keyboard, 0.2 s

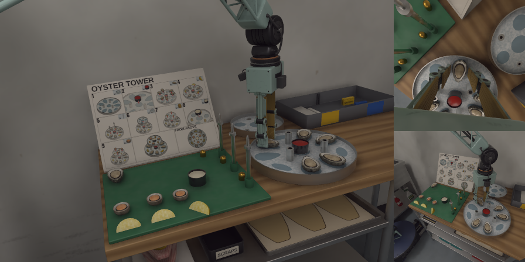R 193 443 982, 1 100 0, 53 0 85, 59. Base. Camera 505, -3 38 92, 100 9 0

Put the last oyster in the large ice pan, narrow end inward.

> a3 r37 s1 e1
